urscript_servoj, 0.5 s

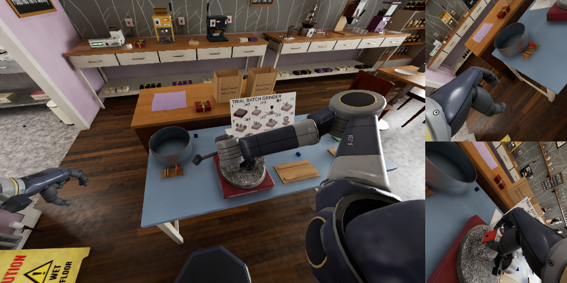R joints 36 96 -107 118 41 -82 87, 472 -148 202, 11 -25 -96, 99 2 11, 15, tips 15 26 124, 15 68 125, 7 45 62, -10 42 56, -22 42 51. L joints 85 47 -50 110 66 -99 -20, 397 381 238, 0 0 -100, -94 34 0, 49, tips 15 -15 125, 24 -79 125, 6 -79 125, -10 -40 66, -21 -39 60. Torso joints 628. Base. Camera 111 -16 689, 67 -15 -73, -21 -98 0
servoj([0.6248, 1.6723, -1.8713, 2.0540, 0.7236, -1.4324, 1.5232]) # right
rq_move(214) # right
set_thumb([0.015, 0.026, 0.124]) # right
set_index([0.015, 0.068, 0.125]) # right
set_middle([0.007, 0.045, 0.062]) # right
set_ring([-0.010, 0.042, 0.056]) # right
set_little([-0.022, 0.042, 0.051]) # right
servoj([1.4868, 0.8139, -0.8712, 1.9249, 1.1494, -1.7230, -0.3568]) # left
rq_move(124) # left
set_thumb([0.015, -0.015, 0.125]) # left
set_index([0.024, -0.079, 0.125]) # left
set_middle([0.006, -0.079, 0.125]) # left
set_ring([-0.010, -0.040, 0.066]) # left
set_little([-0.021, -0.039, 0.060]) # left
set_torso([0.628])
set_base([0.000, 0.000, 0.0000])

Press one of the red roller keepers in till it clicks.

servoj([0.6165, 1.6386, -1.9040, 2.0221, 0.7173, -1.4252, 1.5104]) # right
rq_move(254) # right
set_thumb([0.017, 0.043, 0.119]) # right
set_index([0.017, 0.052, 0.120]) # right
set_middle([0.007, 0.045, 0.063]) # right
set_ring([-0.011, 0.042, 0.057]) # right
rq_move(123) # left
set_thumb([0.015, -0.014, 0.125]) # left
set_middle([0.006, -0.079, 0.126]) # left
set_ring([-0.010, -0.040, 0.065]) # left
set_base([0.000, 0.000, 0.0001])
